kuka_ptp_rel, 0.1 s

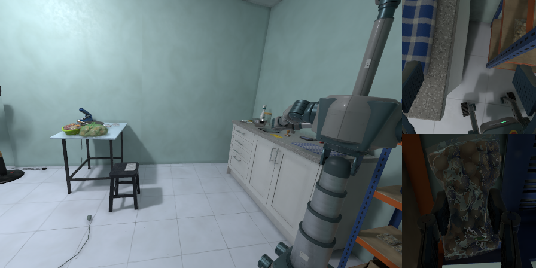R joints 30 8 -1 82 -39 -32 -46, 726 -373 323, 92 -40 -4, -3 1 -100, 41. L joints 57 48 -66 134 36 -84 -118, 466 133 295, 63 -16 -76, -25 -97 0, 96. Torso joints 413. Base. Camera -956 -221 584, 56 79 -25, 82 -56 9

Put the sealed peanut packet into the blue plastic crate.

R: PTP_REL {A1 0.93, A2 1.14, A3 -1.15, A4 -0.97, A5 5.14, A6 -3.24, A7 -2.71}
